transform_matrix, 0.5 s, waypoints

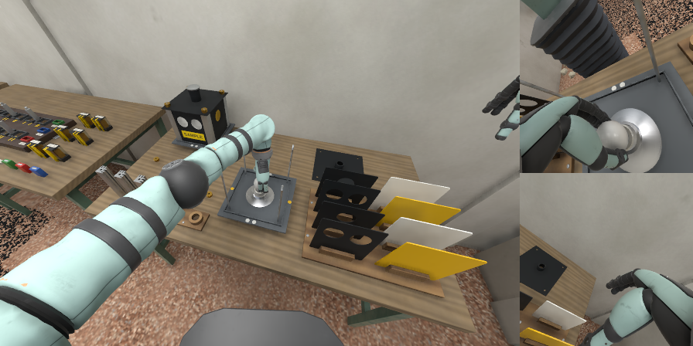R 441 -420 1207, 0 0 -100, 87 -50 0, 81, tips 13 -10 103, 18 89 104, 3 90 105. L 553 17 876, 30 7 -95, 92 25 31, 37, tips 14 -14 104, 18 -64 105, 3 -63 105. Base. Head 2 42. Camera 128 1 1395, 67 3 -74, 3 -100 0
right matrix: 0.498 0.867 -0.003 0.441 0.867 -0.498 -0.001 -0.420 -0.003 -0.002 -1.000 1.207; gripper: 0.081; thumb: 0.013 -0.010 0.103; index: 0.018 0.089 0.104; middle: 0.003 0.090 0.105
left matrix: -0.261 0.919 0.296 0.553 0.965 0.251 0.074 0.017 -0.006 0.305 -0.952 0.876; gripper: 0.037; thumb: 0.014 -0.014 0.104; index: 0.018 -0.064 0.105; middle: 0.003 -0.063 0.105
base: 0.000 0.000 0.000
head: 0.033 0.730

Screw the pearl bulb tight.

right matrix: 0.495 0.869 -0.003 0.442 0.869 -0.495 -0.005 -0.420 -0.006 0.000 -1.000 1.207
left matrix: -0.089 0.947 0.308 0.554 0.996 0.084 0.030 0.017 0.003 0.310 -0.951 0.877; gripper: 0.022; thumb: 0.010 -0.030 0.101; index: 0.017 -0.054 0.103; middle: 0.003 -0.058 0.104
head: 0.035 0.729
